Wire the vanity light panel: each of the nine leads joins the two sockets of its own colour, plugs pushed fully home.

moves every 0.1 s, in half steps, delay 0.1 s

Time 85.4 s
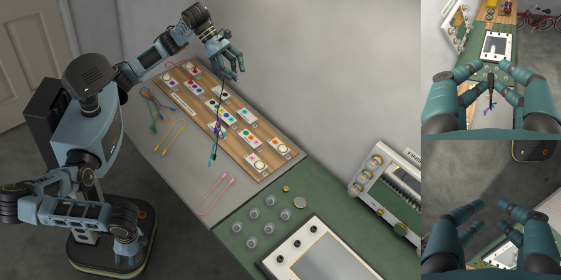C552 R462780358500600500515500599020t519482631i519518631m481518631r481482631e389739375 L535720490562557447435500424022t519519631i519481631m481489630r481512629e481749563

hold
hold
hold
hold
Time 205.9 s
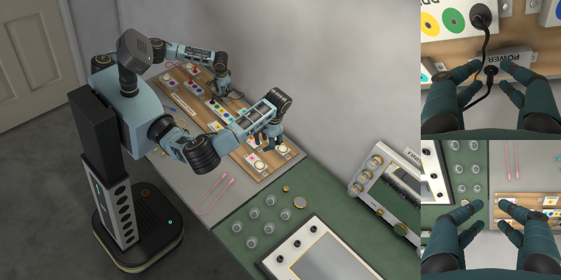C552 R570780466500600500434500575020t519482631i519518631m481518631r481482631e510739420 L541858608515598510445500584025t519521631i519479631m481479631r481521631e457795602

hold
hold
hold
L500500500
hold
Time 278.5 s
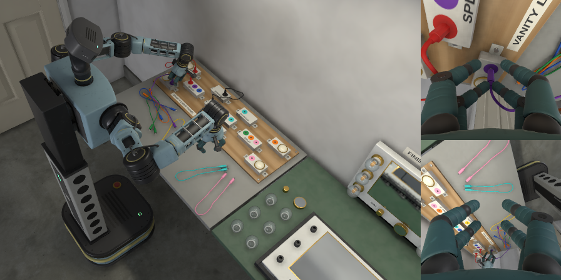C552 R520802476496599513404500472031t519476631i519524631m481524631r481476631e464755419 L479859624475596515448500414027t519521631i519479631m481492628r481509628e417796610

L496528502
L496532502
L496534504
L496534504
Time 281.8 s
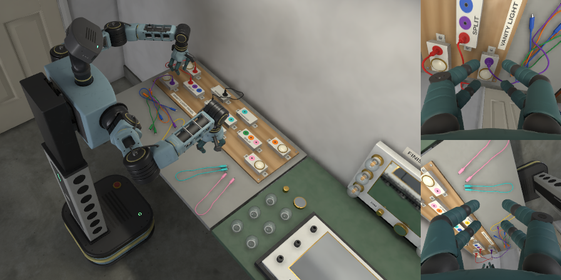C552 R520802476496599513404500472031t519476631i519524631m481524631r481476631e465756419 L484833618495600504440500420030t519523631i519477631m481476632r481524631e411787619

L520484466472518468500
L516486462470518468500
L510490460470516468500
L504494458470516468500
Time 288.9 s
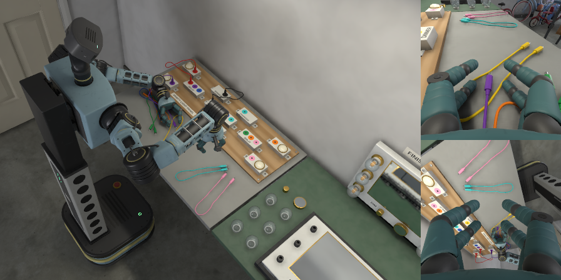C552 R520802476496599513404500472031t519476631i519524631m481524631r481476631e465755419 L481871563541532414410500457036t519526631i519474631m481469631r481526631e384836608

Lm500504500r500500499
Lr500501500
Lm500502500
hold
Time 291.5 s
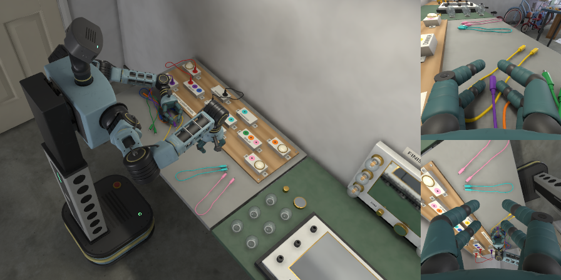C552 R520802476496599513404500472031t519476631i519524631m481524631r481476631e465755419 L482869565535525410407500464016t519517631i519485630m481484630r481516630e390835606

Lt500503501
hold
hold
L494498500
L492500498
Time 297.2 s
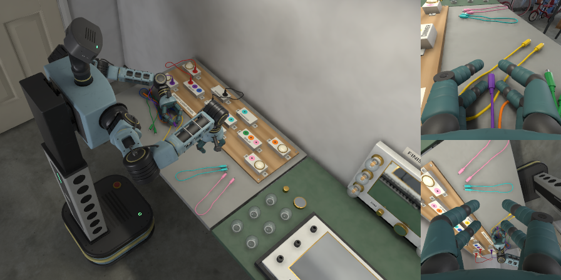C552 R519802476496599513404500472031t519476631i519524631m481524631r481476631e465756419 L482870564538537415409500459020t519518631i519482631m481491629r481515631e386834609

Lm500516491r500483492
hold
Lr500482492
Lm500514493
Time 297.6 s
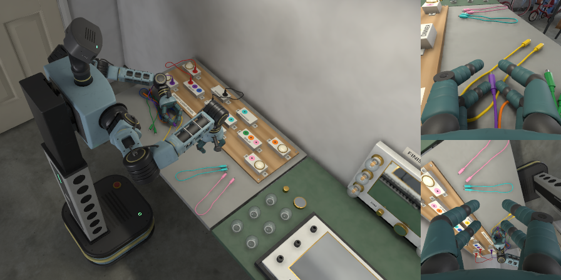C552 R520802476496599513404500472031t519476631i519524631m481524631r481476631e465756419 L482870564538537415409499459020t519518631i519482631m481493627r481515630e386834609

Lm500513493r500481492
hold
hold
Lm500497502r500505500
Lm500495503r500508500
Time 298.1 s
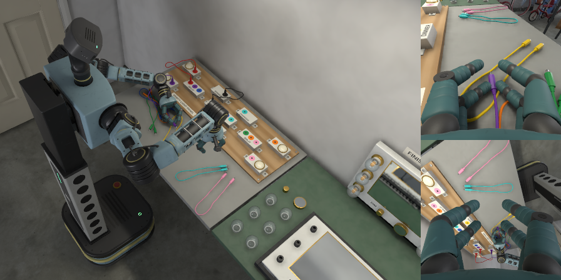C552 R520802476496599513404500472031t519476631i519524631m481524631r481476631e465756419 L482870564538537415409500459020t519518631i519482631m481493627r481515631e386834609

Lm500494503r500510499
Lr500510500
Lm500500501r500505501
Lm500503500r500501502
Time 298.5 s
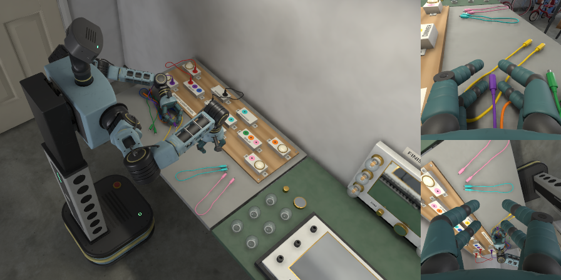C552 R520802476496599513404500472031t519476631i519524631m481524631r481476631e465755419 L483870564539537415409500458020t519518631i519482631m481488630r481519629e386835608

Lm500504500r500500502
Lm500503501r500500502
Lr500500501
hold
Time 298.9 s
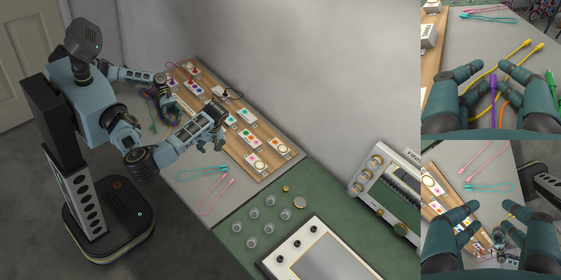C552 R520801476496599513404500472031t519476631i519524631m481524631r481476631e465755419 L482870564538537415409500459020t519518631i519482631m481491631r481518630e386834609

Lm500502500
Lm500503500
Lm500503499r500501501
L496506500r500502502
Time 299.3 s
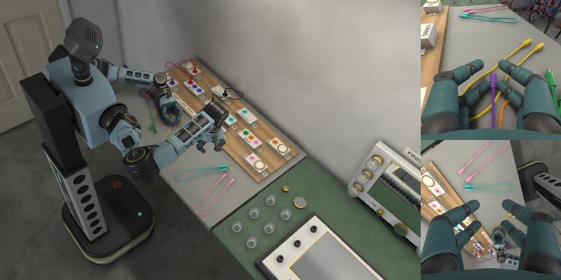C552 R520802476496599513404500472031t519476631i519524631m481524631r481476631e465756419 L482870564538537415409500459020t519518631i519482631m481492631r481518630e386834609

L496508500m500503498
Lr500502503
L496510500m500502497r500503502
hold
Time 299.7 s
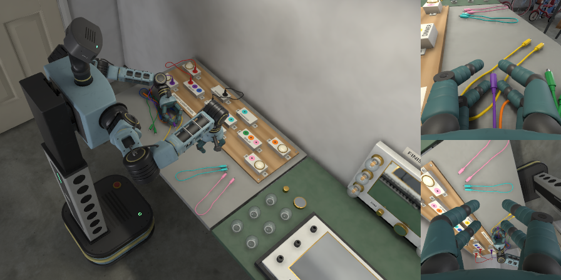C552 R520802476496599513404500472031t519476631i519524631m481524631r481476631e465755419 L482870564538537415409500459020t519518631i519482631m481492631r481518632e386834609

Lm500501498r500504501
hold
hold
Lm500514492r500483494
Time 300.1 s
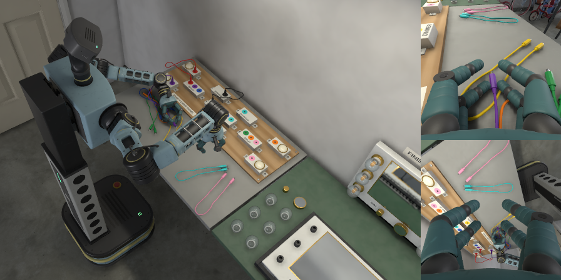C552 R520802476496599513404500472031t519476631i519524631m481524631r481476631e465756419 L482870564538537415409500459020t519518631i519482631m481492629r481518632e386834609

Lm500515492r500482493
hold
Lm500512494
hold
hold
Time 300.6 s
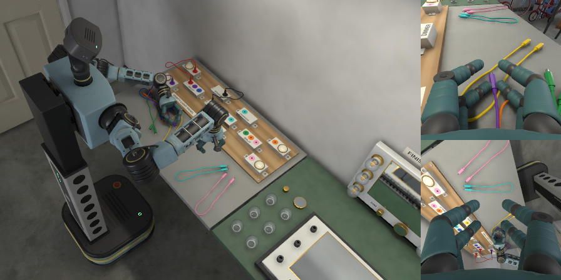C552 R519802476496599513404500472031t519476631i519524631m481524631r481476631e465756419 L482870564538537415409499459020t519518631i519482631m481494628r481516631e386834609

hold
hold
hold
Lm500514492
Lr500482493
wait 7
L498500500504502500500
L498488502508504502500
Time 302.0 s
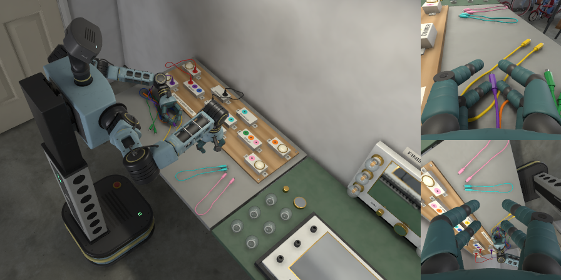C552 R519801476496599513404500472031t519476631i519524631m481524631r481476631e465756419 L482870564538537415409499459020t519518631i519482631m481494628r481516631e386834609

L496464506512508504500e506474526
L496436512516510504500e512460538
L496412520524516508500
L500398530530522510500
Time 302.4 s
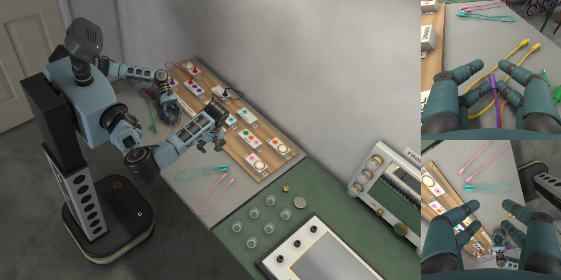C552 R520802476496599513404500472031t519476631i519524631m481524631r481476631e465756419 L482864565533544417407500463020t519518631i519482631m481494628r481516631e388829614

L509398544534526510500
L517406554534526510500
L521418562534526508500
L521426564536528508500
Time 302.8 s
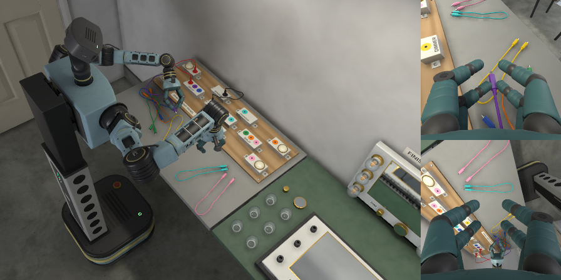C552 R520802476496599513404500472031t519476631i519524631m481524631r481476631e465755419 L483849572520560422403500475020t519518631i519482631m481494628r481516631e395819618

L521434564536528506500
L521438562538528504500
L521444560538528502500
L521452558538526502500
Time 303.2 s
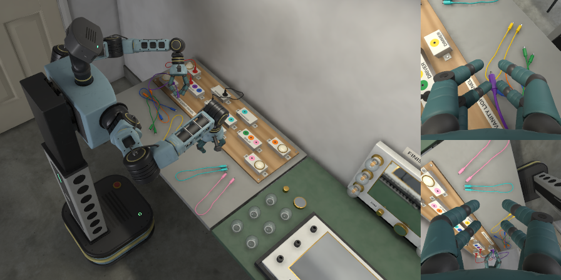C552 R520802476496599513404500472031t519476631i519524631m481524631r481476631e465755419 L487837584505577437400500493020t519518631i519482631m481494628r481516631e409801617

L521464554538526500500
L521472554540524498500
L523484552542524496500
L525492552542522496500
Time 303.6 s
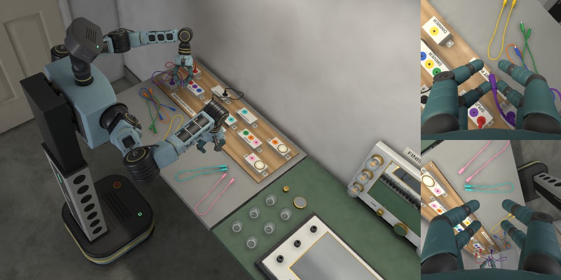C552 R520802476496599513404500472031t519476631i519524631m481524631r481476631e464755419 L490831593497588453400500507020t519518631i519482631m481494628r481516631e416793613

L525498552542522494500
L525500552542522492500
L525500552542522492500
L525500552540522490500
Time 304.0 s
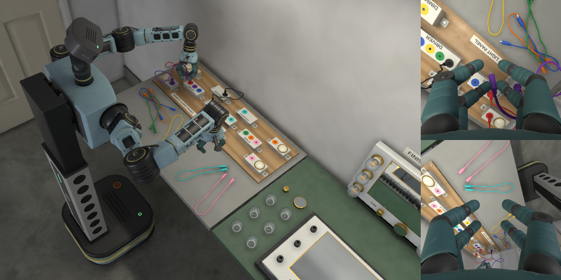C552 R520802476496599513404500472031t519476631i519524631m481524631r481476631e464755419 L495830603495597476402500520020t519518631i519482631m481494628r481516631e422785606

L525502552540522488500
L525508552540522486500
L521526548540522486500
L516548540538522484500e484514526
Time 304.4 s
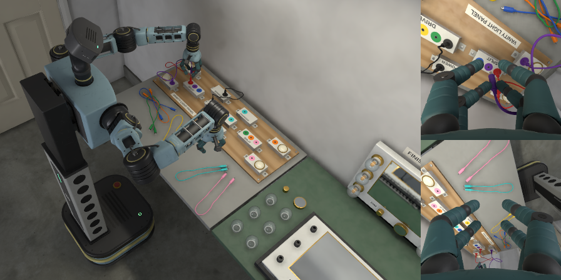C552 R520802476496599513404500472031t519476631i519524631m481524631r481476631e464755419 L500831613501600502406500534020t519518631i519482631m481494628r481516631e424783603

L508576528536520484500
L502594516530520486500
L496594506524516488500
L494580500518514490500
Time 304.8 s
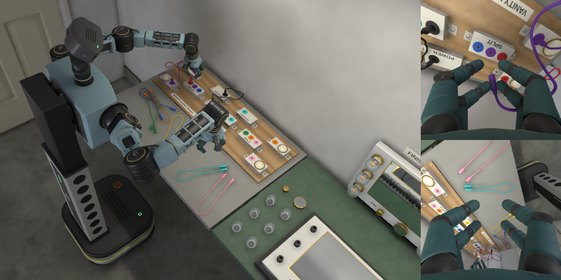C552 R520802476496599513404500472031t519476631i519524631m481524631r481476631e464755419 L503844619511597522411500545020t519518631i519482631m481494628r481516631e419789609

L494556498512508492500
L496536498
L496518500504502498500
hold
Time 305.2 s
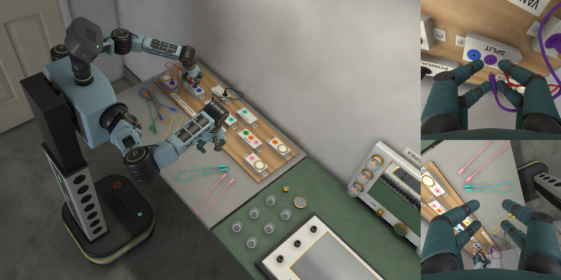C552 R520802476496599513404500472031t519476631i519524631m481524631r481476631e464755419 L503853619516595528413500549020t519518631i519482631m481494628r481516631e418792610

hold
L498498500
hold
hold
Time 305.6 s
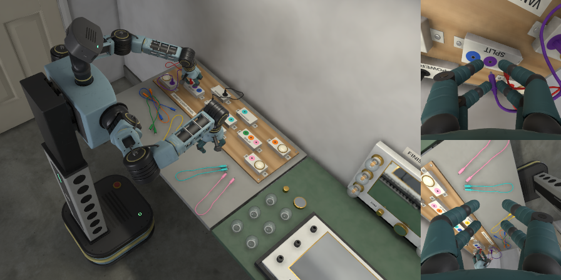C552 R520802476496599513404500472031t519476631i519524631m481524631r481476631e464755419 L503854619516594529413500549020t519518631i519482631m481494628r481516631e418793610

L496508496502500502500
L496518494504500506500
L496526490504500508500
L498526492506500510500
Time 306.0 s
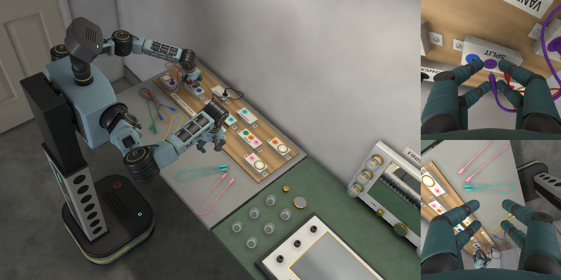C552 R520802476496599513404500472031t519476631i519524631m481524631r481476631e464755419 L502856618514594530413497549020t519518631i519482631m481494628r481516631e418793609

L498522494
L498518498
L498512504
L498508506
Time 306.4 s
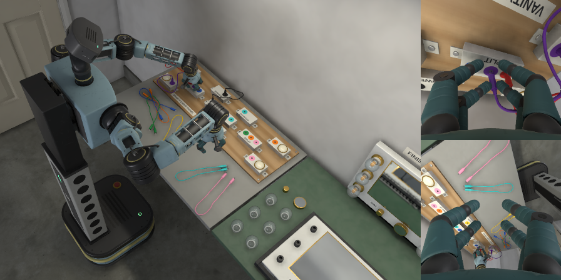C552 R520802476496599513404500472031t519476631i519524631m481524631r481476631e464755419 L503860617510594532413493549020t519518631i519482631m481494628r481516631e421795605

L500506506
L500504504
L500506500
L500508498498500500500
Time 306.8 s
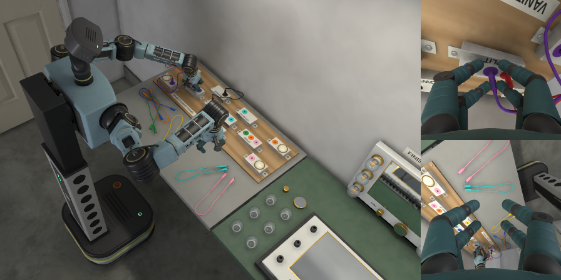C552 R520802476496599513404500472031t519476631i519524631m481524631r481476631e465755419 L503861618510594532413493549020t519518631i519482631m481495627r481516631e422796604

L500512498
L500516498496500502500
hold
hold
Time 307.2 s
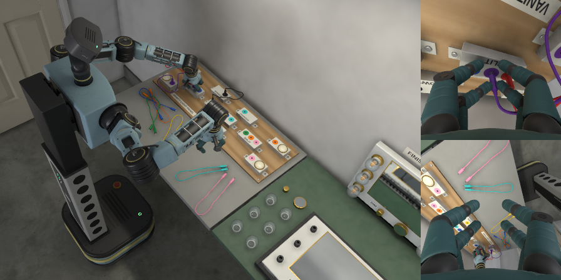C552 R519801476496599513404500472031t519476631i519524631m481524631r481476631e465755419 L503862618510594532413493549020t519518631i519482631m481496627r481517631e423796603

L498510500m500512494
hold
hold
L498508502492500504500
L500506502484500508500m500511494
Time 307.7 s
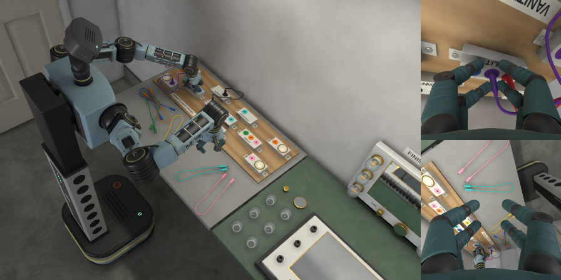C552 R519802476496599513404500472031t519476631i519524631m481524631r481476631e465755419 L503862618510594532413493549020t519518631i519482631m481496626r481517631e423796602

L500506502480500510500
L498506500482500508500
L496506500486500506500
hold
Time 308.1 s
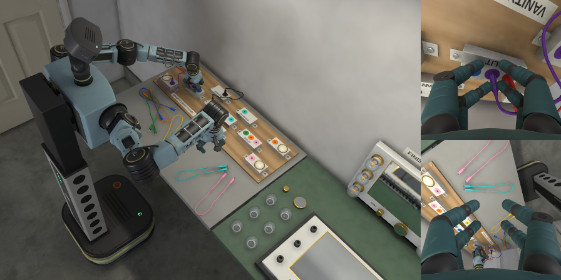C552 R520802476496599513404500472031t519476631i519524631m481524631r481476631e465755419 L504862618505597524413493549020t519518631i519482631m481496626r481517631e426796597

hold
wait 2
L496508498
L496510496
L496510494
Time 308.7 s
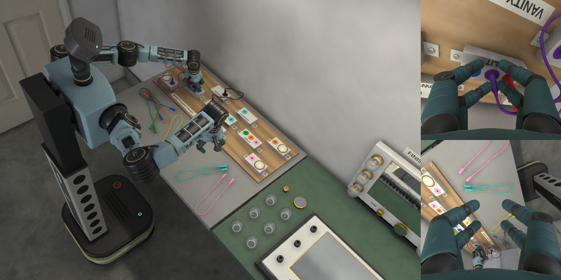C552 R519802476496599513404500472031t519476631i519524631m481524631r481476631e465755419 L503862618504598521413493550020t519518631i519482631m481496626r481517631e426796595

hold
hold
hold
L496502500498500500500t500503500i500497500m500488504r500502500
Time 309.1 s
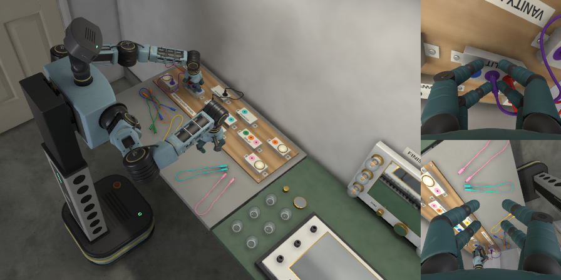C552 R519801476496599513404500472031t519476631i519524631m481524631r481476631e465755419 L503862618504598521413493550020t519518631i519482631m481496626r481517631e426796596

L496496500500500500500m500478506r500505500
L496496502m500475506r500505500
L496492502500500498500m500486503
L494488504498500496500m500498501r500501500
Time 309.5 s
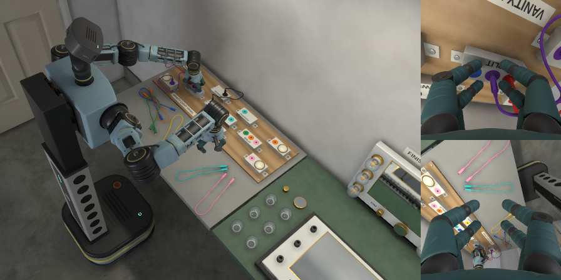C552 R520802476496599513404500472031t519476631i519524631m481524631r481476631e465755419 L504862618504598521414492550025t519521631i519479631m481477631r481521631e426796597

L492480504494500492500m500504500
L492478506492502490500r500499500
L492478508492502490500
hold
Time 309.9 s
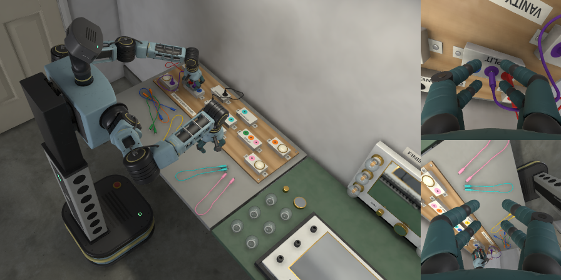C552 R520802476496599513404500472031t519476631i519524631m481524631r481476631e464755419 L503859618508598518414498550026t519521631i519479631m481479632r481521631e423795602

hold
hold
hold
L496498500
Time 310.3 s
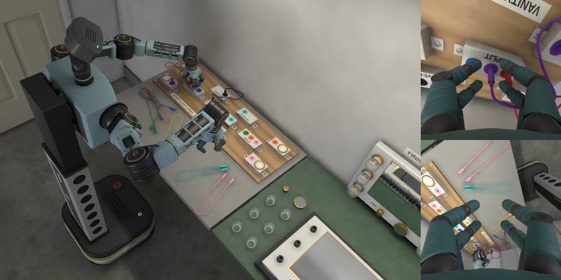C552 R520802476496599513404500472031t519476631i519524631m481524631r481476631e464755419 L503858619510598517414500550026t519521631i519479631m481479632r481521631e421795605

L496498500
hold
L496498502
L498498504
hold
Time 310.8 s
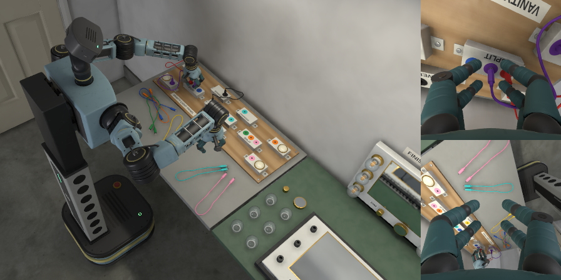C552 R520802476496599513404500472031t519476631i519524631m481524631r481476631e464755419 L503858619510598517414500550026t519521631i519479631m481479632r481521631e421795605

hold
L496498502
hold
hold
hold
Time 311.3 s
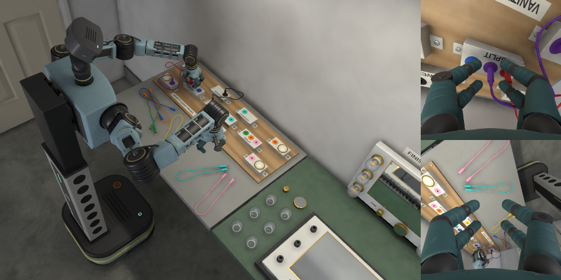C552 R520802476496599513404500472031t519476631i519524631m481524631r481476631e464755419 L503858620510598517414500550026t519521631i519479631m481479632r481521631e421795605

Lm500508500r500492500
Lm500518494r500483494
Lm500518494r500482494
Lm500517493r500483493
Lm500517491r500485493
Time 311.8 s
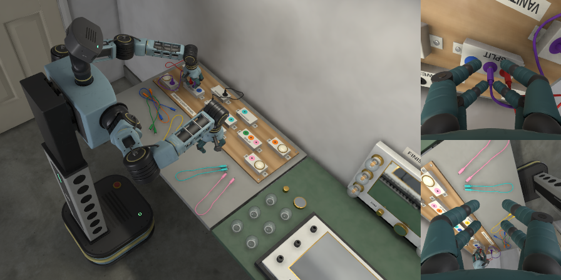C552 R520802476496599513404500472031t519476631i519524631m481524631r481476631e464755419 L503858620510598517414500550026t519521631i519479631m481491629r481509628e421795605

Lr500484491
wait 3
L496500496
L496504492
L496510492
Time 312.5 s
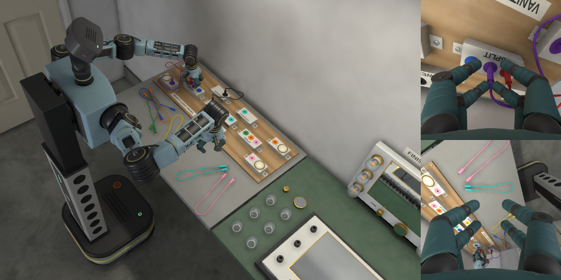C552 R520802476496599513404500472031t519476631i519524631m481524631r481476631e464755419 L503858620510598517414500550026t519521631i519479631m481492629r481508628e421795605

L496518496
L496524500
L496530500
L496534502
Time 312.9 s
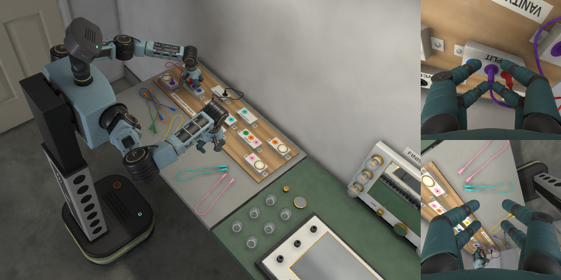C552 R519801476496599513404500472031t519476631i519524631m481524631r481476631e465755419 L503859619511598518414500550026t519521631i519479631m481492628r481508627e421795605

L496536502
L496530504
hold
L496528502
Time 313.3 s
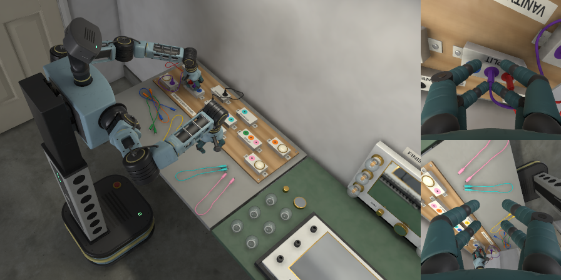C552 R519801476496599513404500472031t519476631i519524631m481524631r481476631e465755419 L503860619511598518414500550026t519521631i519479631m481492627r481508626e422797604

hold
hold
hold
L494514500
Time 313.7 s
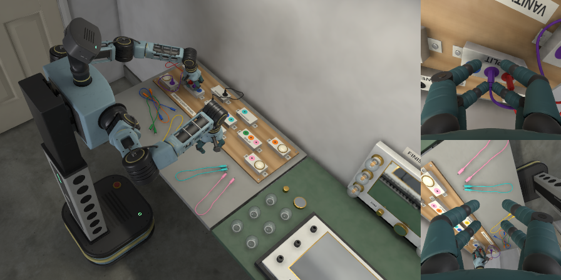C552 R519801476496599513404500472031t519476631i519524631m481524631r481476631e465755419 L503861619512598519414501550026t519521631i519479631m481492627r481508625e422797604

L494500500
L494490502
L496484500e498482504
L494484500e504486502
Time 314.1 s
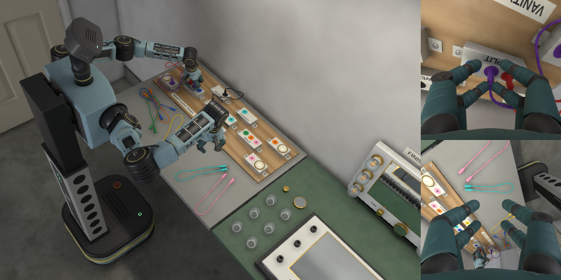C552 R520802476496599513404500472031t519476631i519524631m481524631r481476631e465756419 L503860619510598517414500550026t519521631i519479631m481491628r481508627e421796605

L494486498
hold
Lr500484491
hold
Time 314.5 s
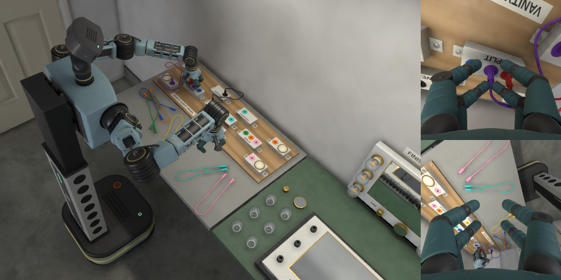C552 R520802476496599513404500472031t519476631i519524631m481524631r481476631e464755419 L503859619510598517414500550026t519521631i519479631m481492629r481508628e421795606

hold
L496494500t500502500i500498500m500483503r500518504
Lm500480503r500521504
L496496500m500477503r500523504
L496500502m500491501r500517502
L498492502m500500499r500502500
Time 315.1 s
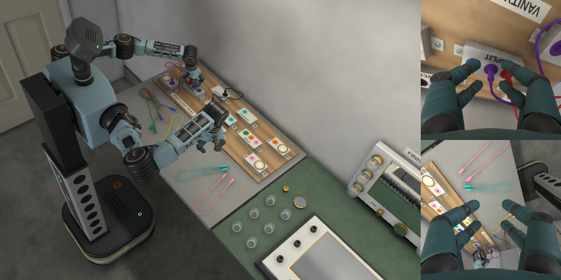C552 R519801476496599513404500472031t519476631i519524631m481524631r481476631e464755419 L503858619510598517414500550029t519523631i519477631m481476631r481524631e421794606

L498474500m500505500r500495500
L496444500498500500500m500504500r500492499
L494420496496496502500
L490400492492488504500r500496499
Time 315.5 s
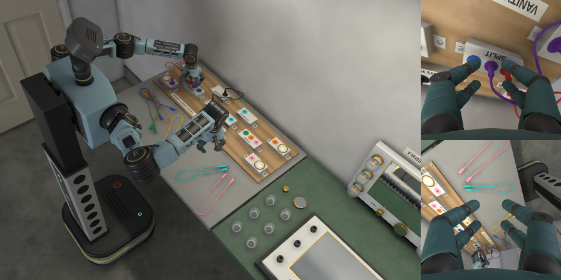C552 R520802476496599513404500472031t519476631i519524631m481524631r481476631e464755419 L503854619510598517414500550029t519523631i519477631m481476631r481526632e421793606

L488396484486480508500
L486410478480472510500
L484434472476468510500
L482458472474466510500r500501500
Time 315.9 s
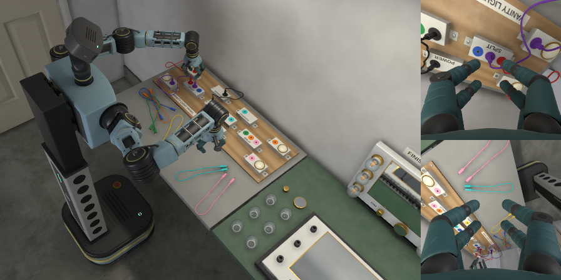C552 R520802476496599513404500472031t519476631i519524631m481524631r481476631e464755419 L501836616504600509408500539029t519523631i519477631m481477631r481522631e423784604

L482472474472466508500
L482480474472464508500
L480484474472464506500
L480484474472464504500
